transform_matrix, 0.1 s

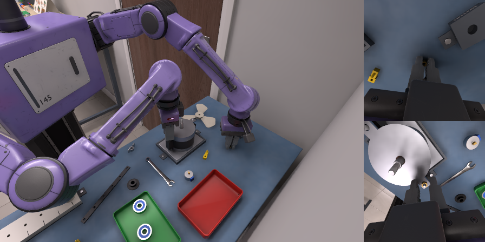R 440 78 99, 0 0 -100, 61 -79 0, 21. L 633 194 14, 0 -1 -100, 92 39 0, 9. Base. Camera 646 -289 544, -29 67 -68, 91 41 1
right matrix: 0.789 0.615 -0.004 0.440 0.615 -0.789 0.001 0.078 -0.002 -0.004 -1.000 0.099; gripper: 0.021
left matrix: -0.390 0.921 0.002 0.633 0.921 0.390 -0.005 0.194 -0.006 -0.001 -1.000 0.014; gripper: 0.009
base: 0.000 0.000 0.000

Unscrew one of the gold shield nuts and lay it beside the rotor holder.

right matrix: 0.788 0.616 -0.004 0.440 0.616 -0.788 0.001 0.078 -0.002 -0.003 -1.000 0.099; gripper: 0.000
left matrix: -0.390 0.921 0.001 0.633 0.921 0.390 -0.005 0.194 -0.005 -0.001 -1.000 0.012; gripper: 0.021
